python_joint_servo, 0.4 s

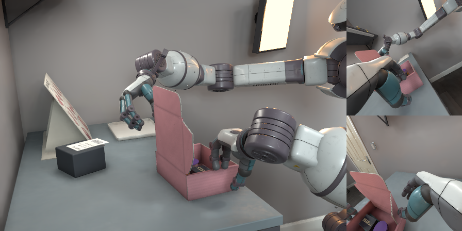R joints 120 31 -71 77 101 -54 34, 902 41 1019, -25 63 -74, 93 36 0, 38, tips 22 29 153, 30 87 155, 6 87 154. L joints 80 53 -22 91 116 -81 -57, 743 305 930, 9 -43 -90, -14 89 -44, 50, tips 22 -23 153, 29 -92 155, 6 -94 155. Torso joints 289. Base. Camera 1027 1145 1283, -18 -96 -22, -98 19 -5
right.servo_j([2.089, 0.541, -1.235, 1.346, 1.755, -0.938, 0.586])
right.gripper.move(0.038)
right.move_thumb(0.022, 0.029, 0.153)
right.move_index(0.030, 0.087, 0.155)
right.move_middle(0.006, 0.087, 0.154)
left.servo_j([1.388, 0.918, -0.383, 1.584, 2.025, -1.422, -0.987])
left.gripper.move(0.050)
left.move_thumb(0.022, -0.023, 0.153)
left.move_index(0.029, -0.092, 0.155)
left.move_middle(0.006, -0.094, 0.155)
torso.move(0.289)
base.move(0.000, 0.000, 0.000)

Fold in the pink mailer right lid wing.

right.servo_j([2.139, 0.578, -1.343, 1.518, 1.524, -0.814, 0.974])
right.move_thumb(0.021, 0.029, 0.153)
left.servo_j([1.391, 0.915, -0.400, 1.582, 2.009, -1.428, -0.981])
left.move_thumb(0.021, -0.023, 0.153)
left.move_index(0.031, -0.101, 0.156)
left.move_middle(0.007, -0.085, 0.154)
